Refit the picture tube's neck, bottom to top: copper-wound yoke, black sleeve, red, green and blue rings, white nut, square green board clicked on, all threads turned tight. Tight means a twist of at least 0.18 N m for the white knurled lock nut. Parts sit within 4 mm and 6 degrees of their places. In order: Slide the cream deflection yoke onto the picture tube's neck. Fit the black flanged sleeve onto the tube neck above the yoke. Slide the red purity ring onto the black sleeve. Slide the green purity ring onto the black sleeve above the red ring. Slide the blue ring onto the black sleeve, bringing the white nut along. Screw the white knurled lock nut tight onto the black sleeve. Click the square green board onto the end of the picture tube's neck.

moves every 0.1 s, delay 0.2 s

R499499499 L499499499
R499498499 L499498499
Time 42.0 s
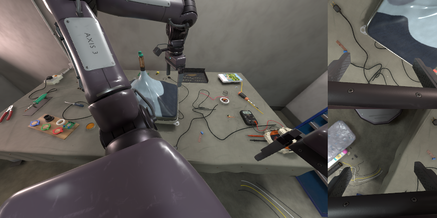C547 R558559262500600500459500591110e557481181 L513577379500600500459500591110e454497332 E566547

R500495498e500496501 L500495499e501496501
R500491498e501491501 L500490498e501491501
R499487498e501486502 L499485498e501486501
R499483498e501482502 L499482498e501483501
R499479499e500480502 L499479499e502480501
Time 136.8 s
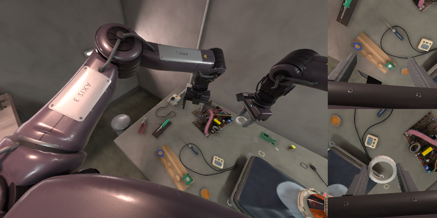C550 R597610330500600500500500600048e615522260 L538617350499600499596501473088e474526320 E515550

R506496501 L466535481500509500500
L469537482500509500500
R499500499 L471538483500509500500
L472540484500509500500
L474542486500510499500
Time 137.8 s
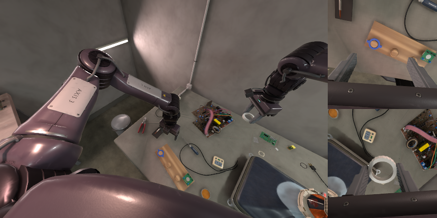C551 R603607332501600500498500600048e615521260 L508661333500600499581500442088e450542328 E515550

L483547491500509499500e483549495
L484548492500509499500e490544493
L487548493500509500500e498538491
L489548493501509500500e502536490
L491544494501508499500e505530490
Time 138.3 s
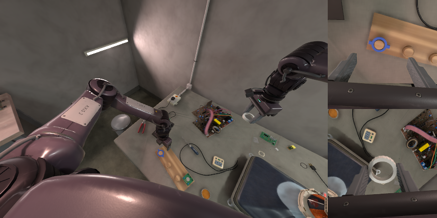C551 R603607332501600500498500600048e616521260 L499687329500600500569500428088e443566327 E515550

L492538496500507499500e506526490
L495527497500505500500e504521491
L496516497501503500500e501515493
L498506499
hold
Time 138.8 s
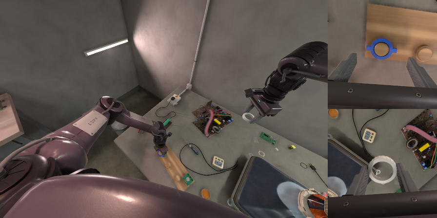C551 R603607332501600500498500600048e615521260 L495708326500600500559500420088e444582322 E515550

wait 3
L499499500
hold
L499499500
hold
hold
L499504499
L499509499
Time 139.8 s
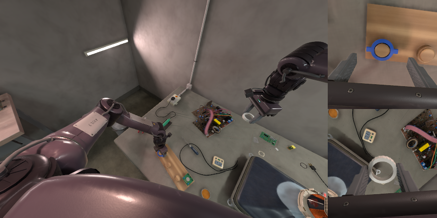C550 R603607332501600500498500600048e615521260 L494709327500600500559500419088e444583321 E515550

L499515499
L499520499e507517490
L499519499e505519489
L498516499e506515491
L499512499e507510493
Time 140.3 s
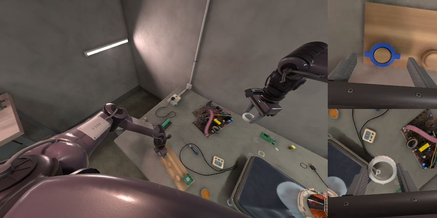C550 R603607332501600500498500600048e615521260 L494717327500600500559500419088e446588318 E515550

L499509499
hold
hold
L499499499500500500479
hold
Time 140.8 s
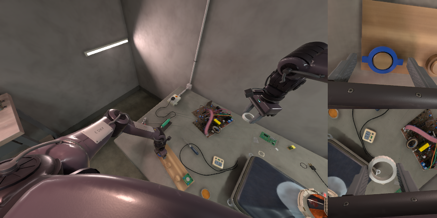C550 R603607332501600500498500600048e615521260 L494722327500600500559500419088e448593315 E515550

hold
hold
hold
hold
hold
L499495500500500500494
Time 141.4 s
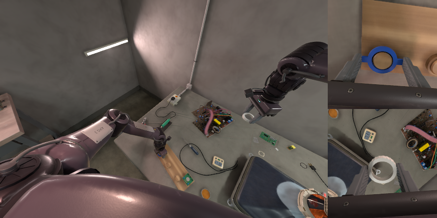C550 R603607332501600500498500600048e615521260 L494722327500600500559500419071e449593315 E515550

L499490500
L499483499
L499478499
L499481500
L499488500
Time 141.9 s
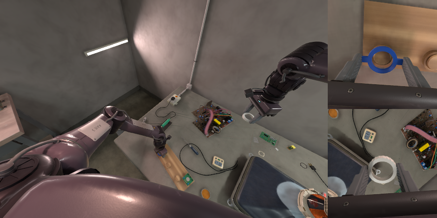C550 R603607332500600500498500600048e615521260 L494717326500600500559500419071e446591317 E515550

L499494499
hold
hold
hold
L500494499500499500500
L501486500500498500500
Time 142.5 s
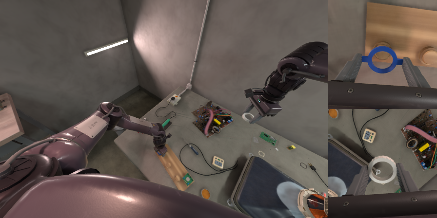C550 R603607332501600500498500600048e615521260 L494712327500600500559500419071e443587319 E515550

L501475501500495500500
L503465501500493499500
L504456503500491500500
L504452503499490500500
L505450504500490500500
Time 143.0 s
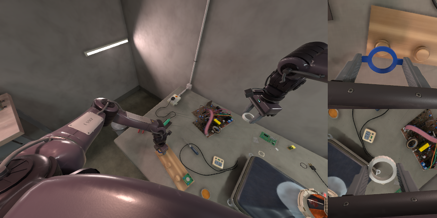C551 R603607332500600500498500600048e615521260 L495702327501600501565500424071e439582321 E515550

L507450505500490500500
L508450505499490501500
L508450506499490501500
L510451506500490500500e502478506
L511452507500490500500e505476506
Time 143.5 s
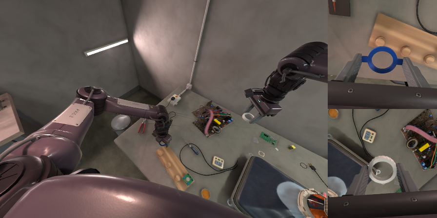C550 R603607332501600500498500600048e615521260 L499674330500600500578500438071e433570325 E515550

L512452508500490500500e511467507
L513452508500490500500e516457507
Re498500503 L514453509500490500500e518453504
L516453510499490500500e520451500
L516454512499490500500e521452496
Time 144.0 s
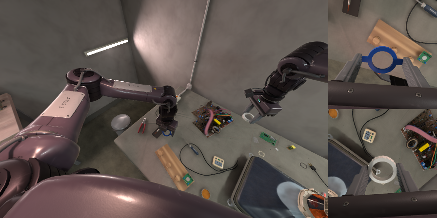C551 R603607332501600500498500600048e615521260 L506647335501600500589500454071e436553328 E515550

L517455513500490500500e522457493
L520456514500490500500e524462491
L521458514500491500500e526470491
L521463514500491500500e526478491
L520470514500492500500e526481490
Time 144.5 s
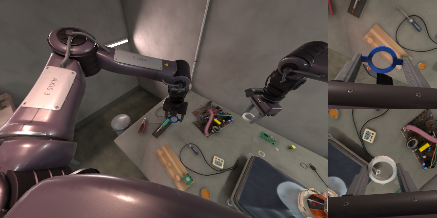C551 R603607332501600500498500600048e615520260 L516622342500600500596499473071e447527325 E515550

L515480511500495500500e521488492
L508488506501497500500
L502494502
hold
hold
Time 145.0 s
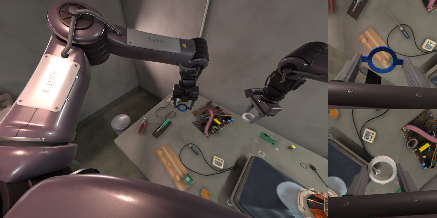C550 R603607332500600500498500600048e615520260 L525608348500600500599500484071e458518321 E515550

hold
hold
hold
L498500499
hold
L498500499
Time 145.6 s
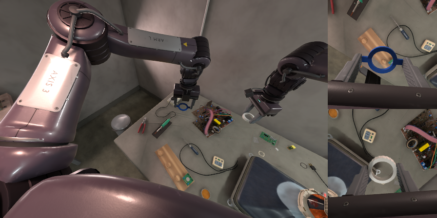C551 R603607332500600500498500600048e615520260 L526607349500600500599500485071e458518321 E515550

hold
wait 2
B499496496
B497489490
B496481482
B494473474
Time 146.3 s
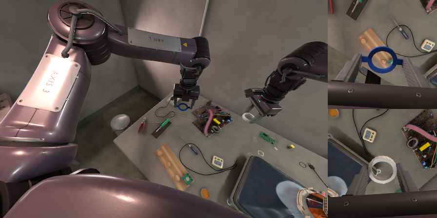C551 R603607331501600500498500600048e615520260 L526607349500600500599500485071e458518320 E515550

B491466468
B489460462
B488455457
B487451453
B486448450
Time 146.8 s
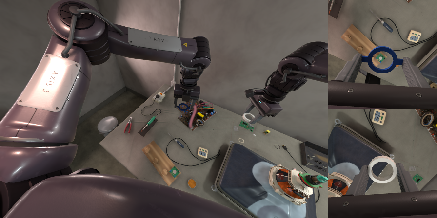C551 R603607331501600500498500600048e612520262 L526607348500600500599500485071e454518321 E515550

B485446447
B485445446
B485444445
B485445446
B485447449
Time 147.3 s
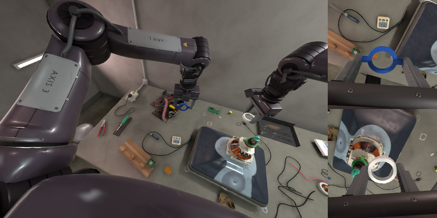C551 R603607331500600500498500600048e615520259 L526607349500600500599500485071e458518320 E515550

B487450452
B488454456
B489460461
L496500500 B491466466
B493472472
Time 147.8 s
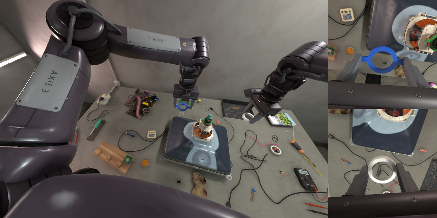C550 R602607332500600500498500600048e611520263 L525607349500600500599500485071e453518322 E515550

B495478479
B497486487
B499494494
hold
hold
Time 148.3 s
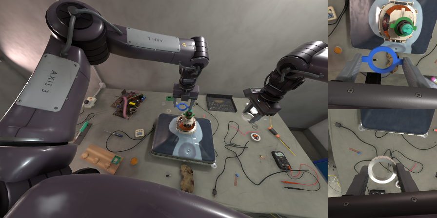C550 R602607332500600500498500600048e613520261 L525607349500600500599500485071e455518322 E515550

hold
hold
L502499496500500500500
L501499497
hold
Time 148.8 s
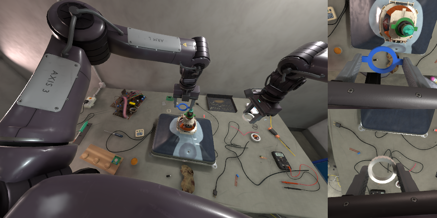C551 R603607331501600500498500600048e616520259 L526607349500600500599500485071e459518321 E515550

hold
hold
L502500502
L509501505
L518504510
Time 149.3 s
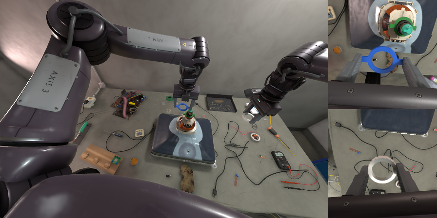C551 R603607332501600500498500600048e615520260 L526607349500600500599500485071e458518321 E515550

L524508515501501500500
L525513517
L522515515501501500500
L512514508
L502511502
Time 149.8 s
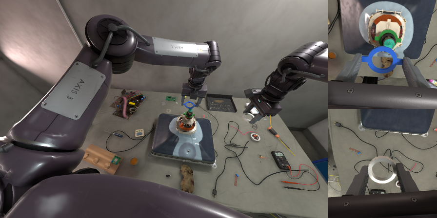C550 R603607332500600500498500600048e615520260 L536611356500600500599500484071e472523319 E515550

L498505499
hold
hold
hold
hold
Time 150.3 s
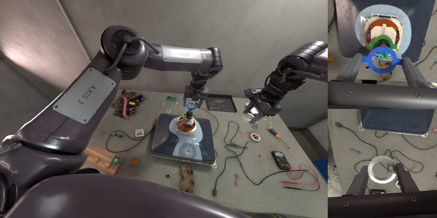C551 R602607332501600500498500600048e615520260 L540616358500600501599500484071e477527319 E515550

hold
L498504499
L498508499
L498515498
L499520498
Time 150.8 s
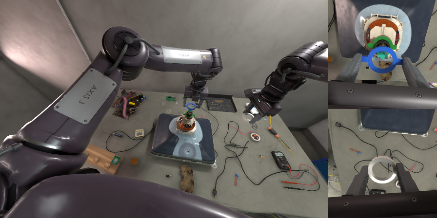C551 R602607332500600500498500600048e615520260 L540618358500600501599500484071e477528319 E515550

L499521498
L499519499
L499515499
L498510498
L498504498
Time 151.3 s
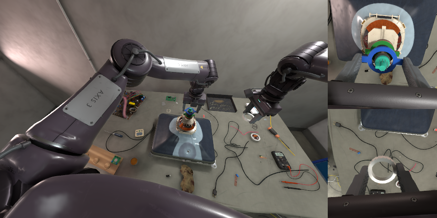C551 R602607332500600500498500600048e615520260 L540629358500600501599500484071e478534320 E515550

hold
hold
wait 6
L497500498
L497503498
L498505499
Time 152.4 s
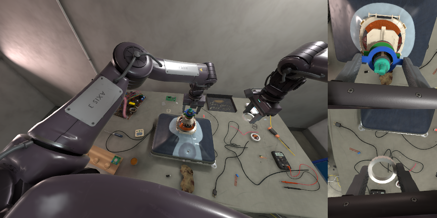C551 R602607332500600500498500600048e615520260 L540630358500600501599500484071e479535320 E515550

L498506499
L498508498
L499507499
L499505499
L498502499
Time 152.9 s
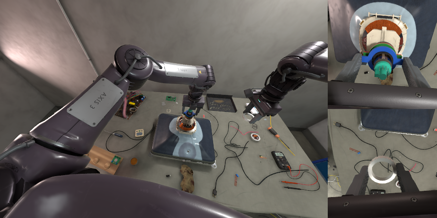C551 R602607332500600500498500600048e615520260 L540633358500600501599500484071e479537320 E515550

hold
hold
hold
L498500499500500500514
hold
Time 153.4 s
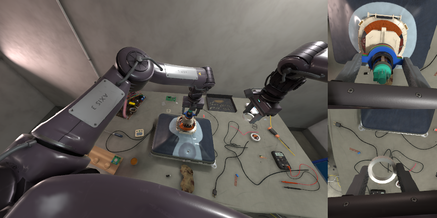C550 R602607332500600500498500600048e615520260 L540635358500600501599500484071e479538321 E515550

hold
hold
hold
hold
L498498498
L498492498
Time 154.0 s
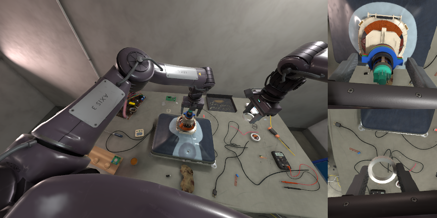C551 R602607332500600500498500600048e615520260 L540635358500600501599500484085e479538320 E515550

L498485499
L498474499
L498464498500500499490
L497461498501501498500
L494464498502503496500
